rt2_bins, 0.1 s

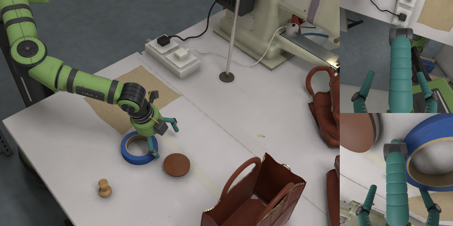R 530 -486 17, 29 15 -95, -84 -43 -33, 102. L 477 -5 412, 0 0 -100, 0 -100 0, 102. Camera 629 -1184 935, -7 66 -75, 100 9 -1

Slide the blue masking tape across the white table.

0 119 121 128 127 132 115 0 128 128 128 128 128 128 0
